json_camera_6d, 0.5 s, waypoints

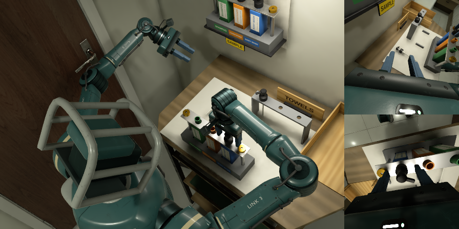R 194 79 1165, 20 57 80, -74 -45 50, 68. L 68 -241 1372, 85 50 14, -39 79 -47, 38. Base. Camera 1203, -20 -57 -80
{"right": {"position": [0.194, 0.079, 1.165], "rotation": [-0.649, 0.685, -0.331, -0.735, -0.453, 0.505], "gripper": 0.068}, "left": {"position": [0.068, -0.241, 1.372], "rotation": [0.351, -0.344, -0.871, -0.389, 0.792, -0.470], "gripper": 0.038}, "base": [0.000, 0.000, 0.000]}

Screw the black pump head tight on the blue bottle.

{"right": {"position": [0.194, 0.079, 1.165], "rotation": [0.163, 0.781, -0.603, -0.967, 0.249, 0.061], "gripper": 0.030}, "left": {"position": [0.069, -0.241, 1.372], "rotation": [0.351, -0.344, -0.871, -0.389, 0.792, -0.470], "gripper": 0.038}, "base": [0.000, 0.000, 0.000]}
